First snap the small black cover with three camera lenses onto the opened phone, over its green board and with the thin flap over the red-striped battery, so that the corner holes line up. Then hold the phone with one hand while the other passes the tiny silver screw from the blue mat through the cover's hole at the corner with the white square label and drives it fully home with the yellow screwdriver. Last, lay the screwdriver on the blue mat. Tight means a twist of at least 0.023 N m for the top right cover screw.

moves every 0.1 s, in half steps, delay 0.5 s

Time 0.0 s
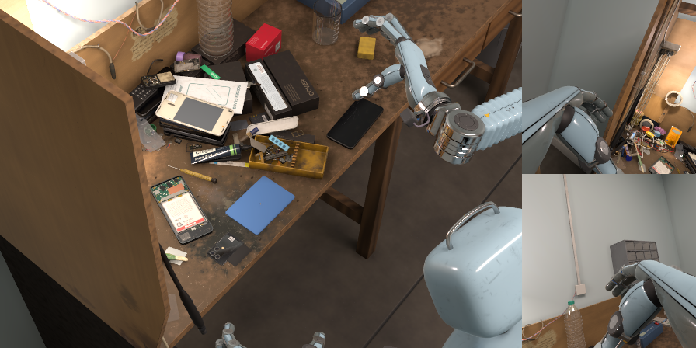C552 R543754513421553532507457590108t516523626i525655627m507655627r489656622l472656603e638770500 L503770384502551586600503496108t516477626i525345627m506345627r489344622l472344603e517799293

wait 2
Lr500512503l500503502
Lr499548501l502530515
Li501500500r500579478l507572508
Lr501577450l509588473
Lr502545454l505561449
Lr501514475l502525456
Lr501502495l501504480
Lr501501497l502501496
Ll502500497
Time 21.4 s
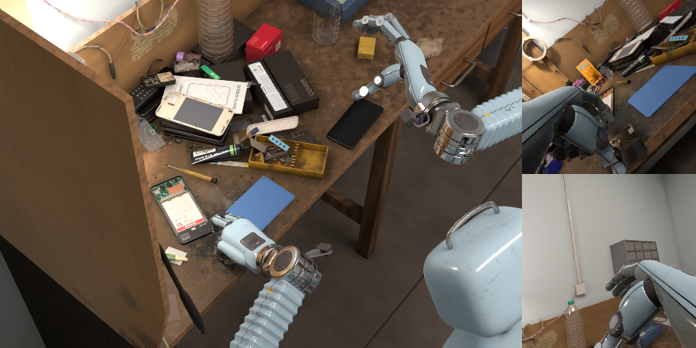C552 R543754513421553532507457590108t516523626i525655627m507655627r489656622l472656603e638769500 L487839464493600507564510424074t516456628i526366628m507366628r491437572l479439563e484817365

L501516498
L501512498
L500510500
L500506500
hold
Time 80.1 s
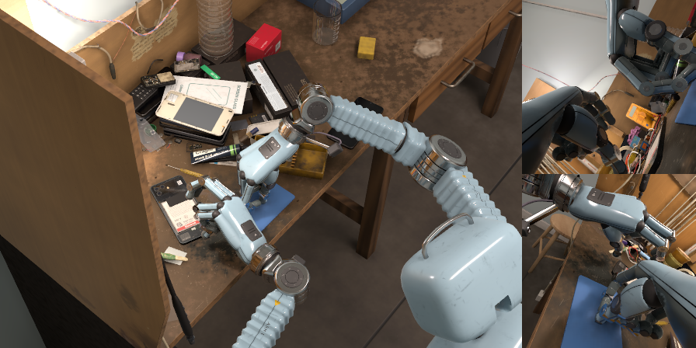C552 R496843500507600505416508447000t523582626i524595625m505562578r490558572l479558567e589824508 L468829481425561525531566431068t516453628i525369627m507369627r491437572l479439562e482837375

hold
hold
hold
hold
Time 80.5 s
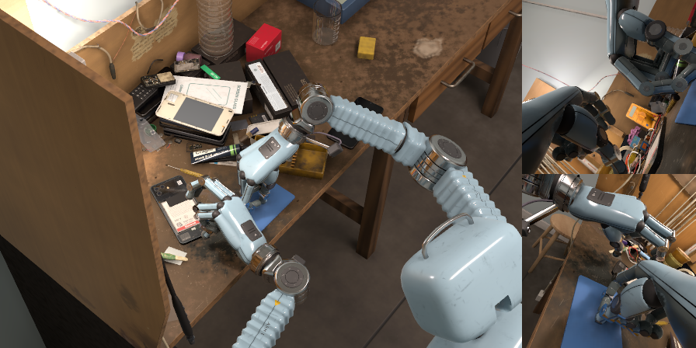C552 R496843500507600505416508447000t523582626i524595625m505562578r490558572l479558567e589824508 L468829481425561525531566431068t516453628i525369627m507369627r491437572l479439562e482837375

hold
hold
hold
hold
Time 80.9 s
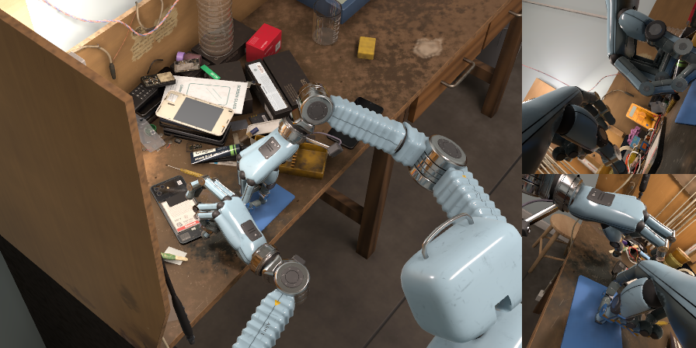C552 R496843500507600505416508447000t523582626i524595625m505562578r490558572l479558567e589824508 L468829481425561525531566431068t516453628i525369627m507369627r491437572l479439562e482837375

hold
hold
hold
hold
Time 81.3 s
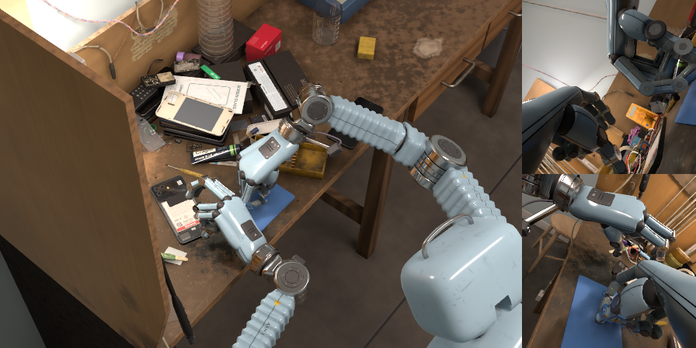C552 R496843500507600505416508447000t523582626i524595625m505562578r490558572l479558567e589824508 L468829481425561525531566431068t516453628i525369627m507369627r491437572l479439562e482837375

hold
Rt500501500
hold
Rt500502499
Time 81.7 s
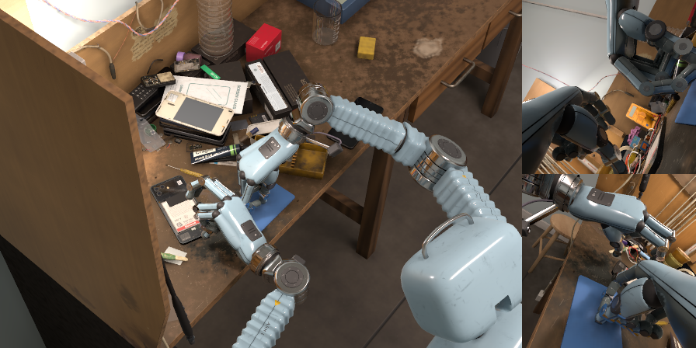C552 R496843500507600505416508447000t523582626i524595625m505562578r490558572l479558567e589824508 L468829481425561525531566431068t516453628i525369627m507369627r491437572l479439562e482837375

Rt500501500
Rt500502499
Rt500501500
hold
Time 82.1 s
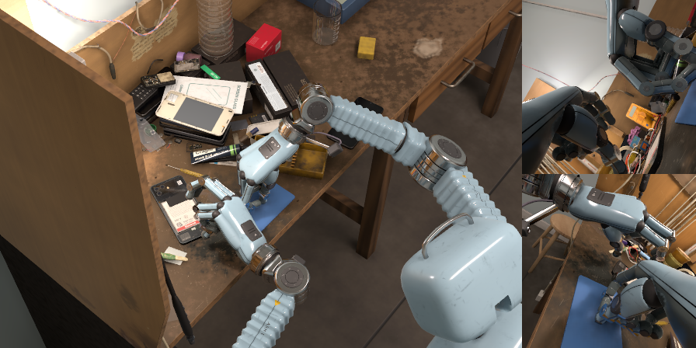C552 R496843500507600505416508447000t523581626i524595625m505562578r490558572l479558567e589824508 L468829481425561525531566431068t516453628i525369627m507369627r491437572l479439562e482837375

R503500500t499500500
hold
Rt500502499
Rt500501500
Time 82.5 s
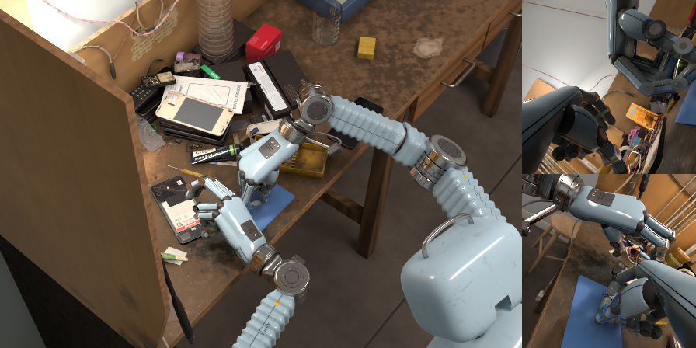C552 R496843500507600505416508447000t523581626i524595625m505562578r490558572l479558567e589823508 L468829481425561525531566431068t516453628i525369627m507369627r491437572l479439562e482837375

hold
hold
Rt500502499
hold
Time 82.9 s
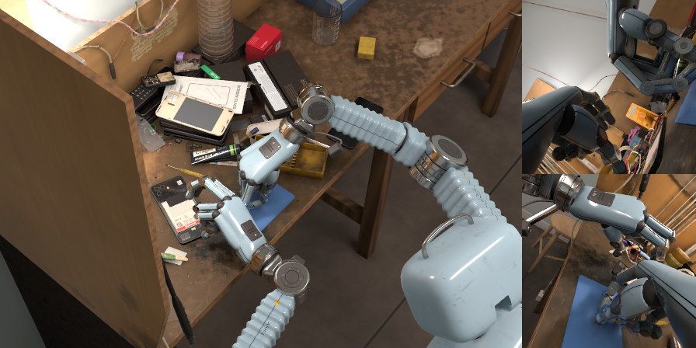C552 R497843500507600505416508447000t523581626i524595625m505562578r490558572l479558567e590824508 L468829480425561525531566431068t516453628i525369627m507369627r491437572l479439562e482837375

hold
Rt500501500
R500502500
hold
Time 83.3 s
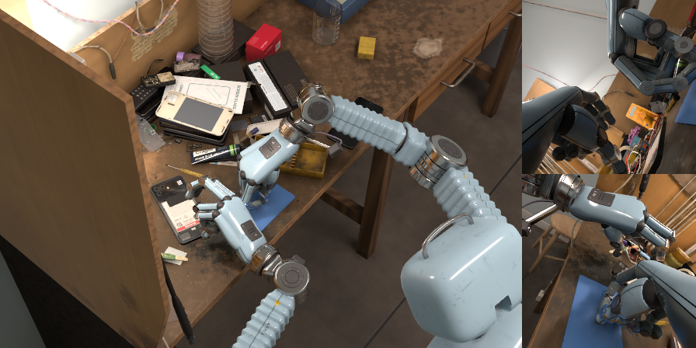C552 R497843500507600505416508447000t523581626i524595625m505562578r490558572l479558567e590824508 L468829480425561525531566431068t516453628i525369627m507369627r491437572l479439562e482837374

hold
R500504500
hold
Rt500501500
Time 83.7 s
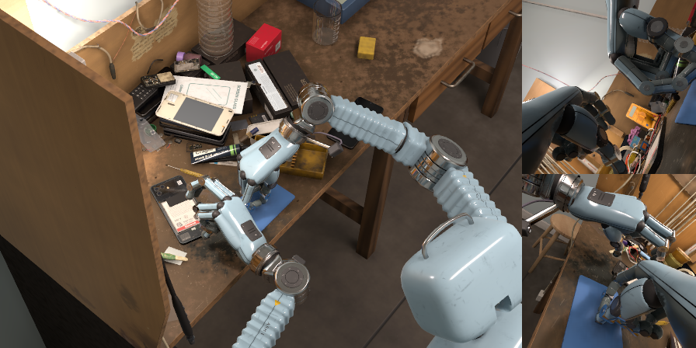C552 R497843500507600505416508447000t523581626i524595625m505562578r490558572l479558567e590824508 L468829480425561525531566431068t516453628i525369627m507369627r491437572l479439562e482837375

hold
hold
hold
hold
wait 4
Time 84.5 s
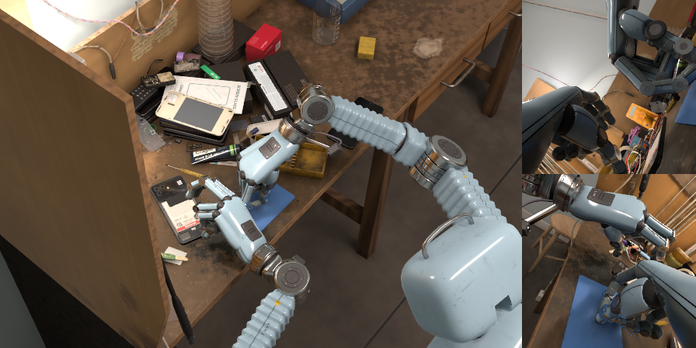C552 R497843500507600505416508447000t523581626i524595625m505562578r490558572l479558567e589824508 L469829480425561525531566431068t516453628i525369627m507369627r491437572l479439562e482837375

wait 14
R500502500t499500500
R500500500
hold
R500498503
hold
R499498502t500501500
R499498502
R499500504
hold
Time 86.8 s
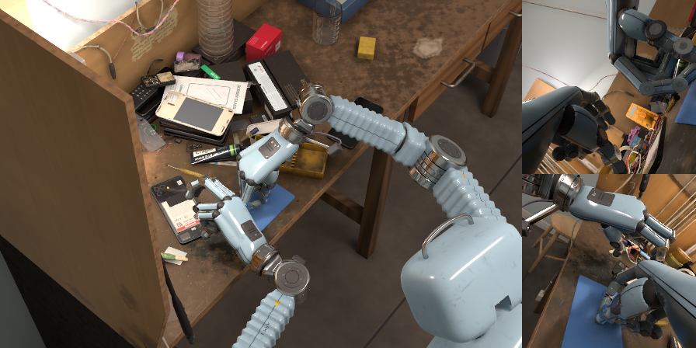C552 R497843500507600505416508447000t523581626i524595625m505562578r490558572l479558567e589824508 L468829480425561525531566431068t516453628i525369627m507369627r491437572l479439562e482837375

R500498503
R502498504
R503498503
R504500501
